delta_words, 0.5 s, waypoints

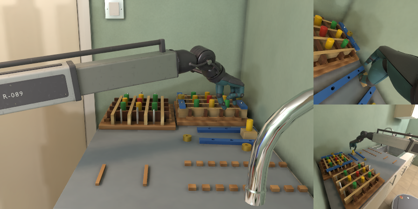R 264 303 1019, 17 98 9, 85 -19 49, 16, tips 15 23 122, 15 72 123, 6 37 87, -9 32 78, -18 32 70. Base. Camera 1338, 0 29 96, 100 -1 0

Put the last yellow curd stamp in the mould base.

R left 1 up 1 tipaway 0 open 1t500500500i500499500m500500500r500499499l500500500 B535480501
